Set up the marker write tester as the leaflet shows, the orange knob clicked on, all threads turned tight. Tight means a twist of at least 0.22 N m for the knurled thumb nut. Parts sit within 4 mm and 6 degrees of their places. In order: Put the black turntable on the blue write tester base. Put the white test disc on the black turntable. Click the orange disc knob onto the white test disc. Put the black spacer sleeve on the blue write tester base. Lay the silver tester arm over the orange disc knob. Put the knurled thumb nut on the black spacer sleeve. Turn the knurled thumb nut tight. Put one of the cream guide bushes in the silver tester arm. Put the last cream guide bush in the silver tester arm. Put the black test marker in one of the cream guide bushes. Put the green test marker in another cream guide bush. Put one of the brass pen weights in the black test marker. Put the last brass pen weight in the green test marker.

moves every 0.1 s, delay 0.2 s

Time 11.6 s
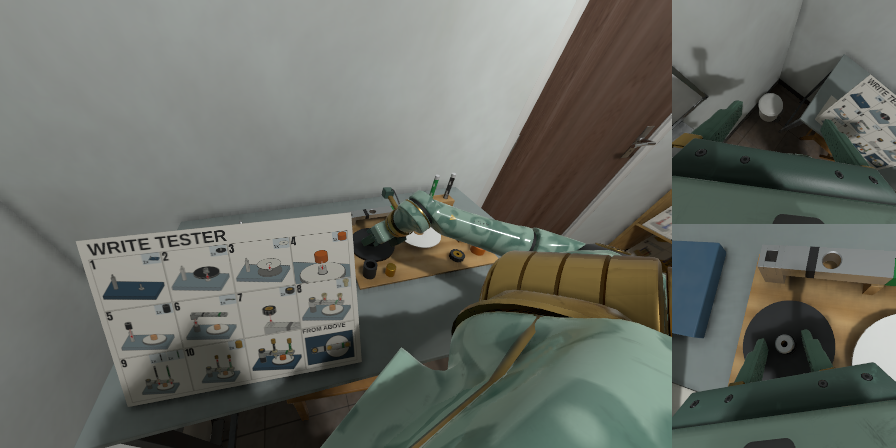C541 R528618371468583546582500557048e606572307 L383523213460572556578495562110e425516121 E457541

R500499500500500500467
hold
R500492500
R499480500
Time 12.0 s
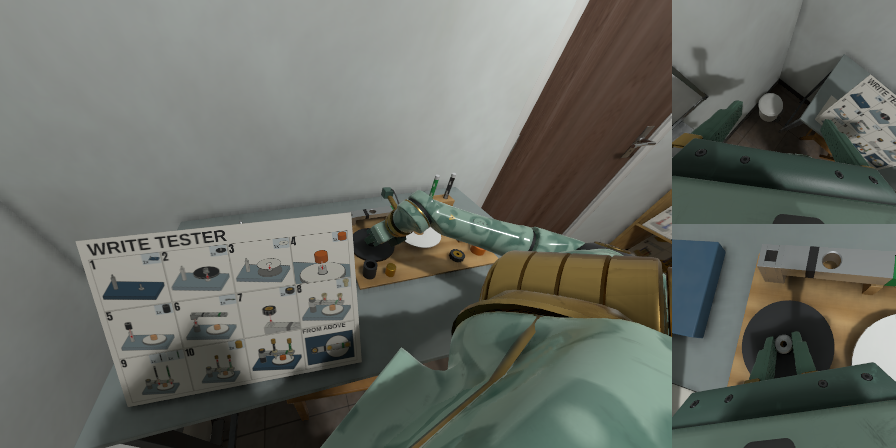C541 R528618371468583546582500557023e606572307 L383523213460573556578495562110e425516121 E457541

R490474498500496500500
R474476496500489500500
R462482495500484500500
R456486495500482500500e485469535
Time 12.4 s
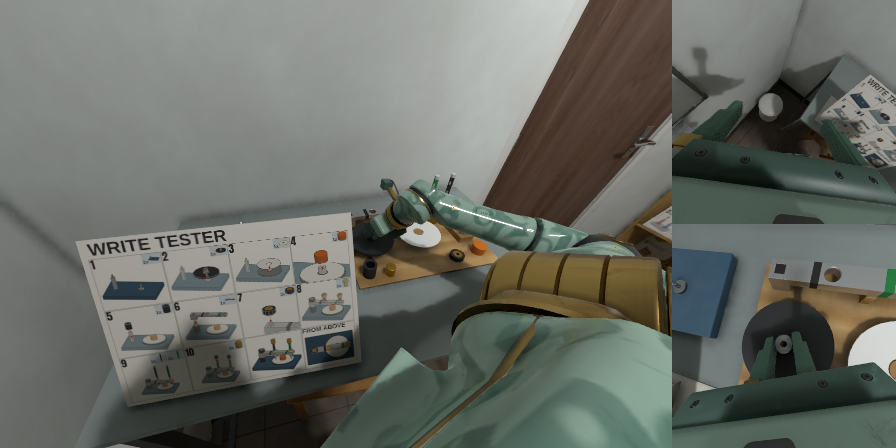C541 R525610371466583544580500560023e606569310 L383523213460572556578495562110e425516121 E457541

R458490494500482501500
R464491495500484501500e481480526
R468492496500486501500e481504517
R465492496500485501500
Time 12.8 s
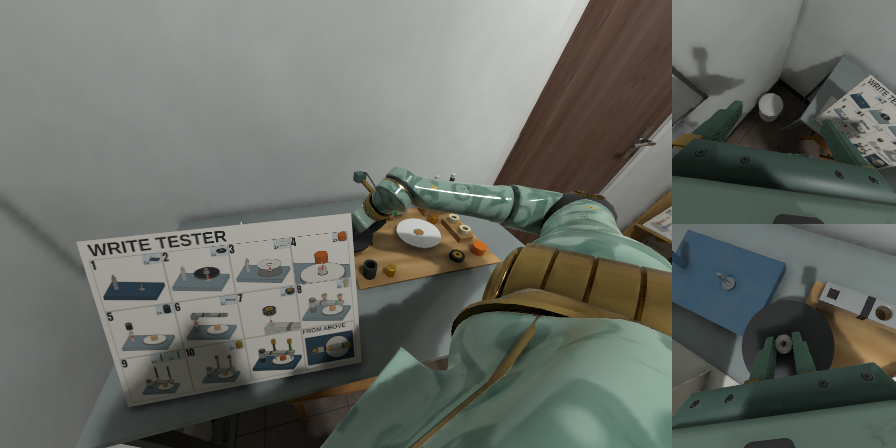C541 R508606369457583535563500578023e600558323 L383523213460573556578495562110e425516121 E457541

R461492494500483501500
R464491494501484500500
R472492495501488500500
R485495497500493501500
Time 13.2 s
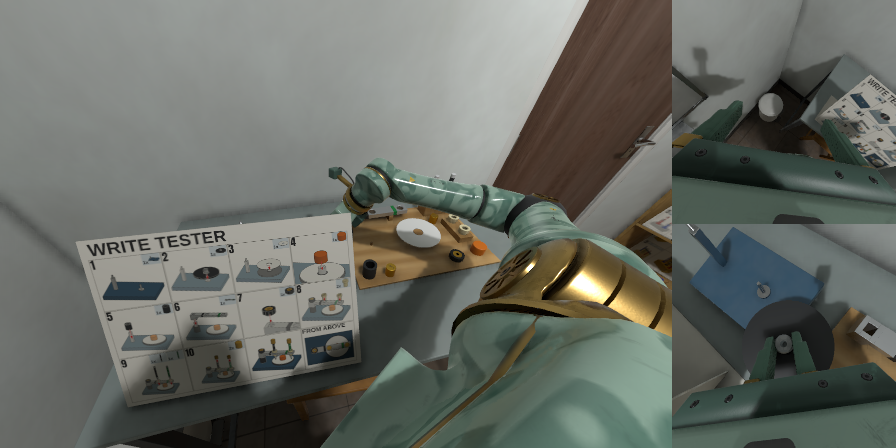C541 R493603367450583524544500590023e590564330 L383523213460573556578495562110e425516121 E457541

R495498499
R500499500
hold
R499499500
